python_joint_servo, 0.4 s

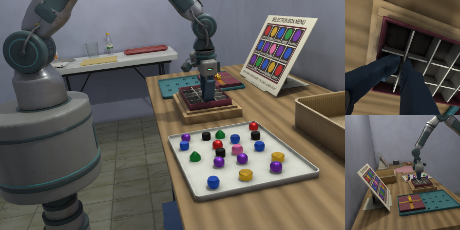R joints 23 39 105 4 37 -7, 526 -202 46, 0 4 -100, 32 95 4, 7. Torso joints 157. Base. Camera -7 -1086 376, 39 86 -33, 89 -44 -11
arm.servo_j([0.404, 0.676, 1.835, 0.061, 0.648, -0.126])
arm.gripper.move(0.007)
torso.move(0.157)
base.move(0.000, 0.000, 0.000)

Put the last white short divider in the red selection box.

arm.servo_j([0.404, 0.626, 1.834, 0.057, 0.700, -0.120])
arm.gripper.move(0.008)
